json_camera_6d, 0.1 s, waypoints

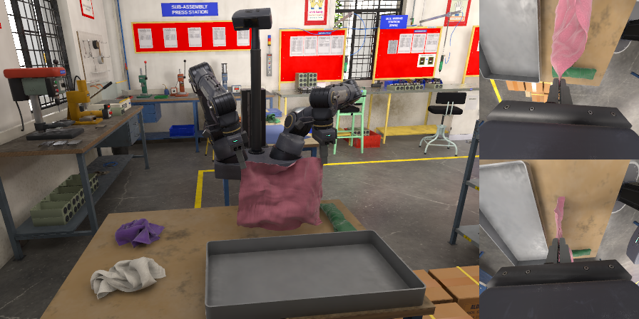R 11 19 1090, 28 90 33, -9 -32 94, 2. L 303 2 1113, 11 94 33, -10 -32 94, 2. Base. Camera 665, -3 -95 -32
{"right": {"position": [0.011, 0.019, 1.090], "rotation": [-0.955, 0.296, 0.012, -0.087, -0.317, 0.944], "gripper": 0.002}, "left": {"position": [0.303, 0.002, 1.113], "rotation": [-0.989, 0.138, -0.053, -0.095, -0.318, 0.943], "gripper": 0.002}, "base": [0.000, 0.000, 0.000]}

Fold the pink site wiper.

{"right": {"position": [0.011, 0.044, 1.097], "rotation": [-0.951, 0.310, 0.015, -0.087, -0.312, 0.946], "gripper": 0.000}, "left": {"position": [0.303, 0.027, 1.120], "rotation": [-0.989, 0.136, -0.063, -0.103, -0.307, 0.946], "gripper": 0.000}, "base": [0.000, 0.000, -0.001]}
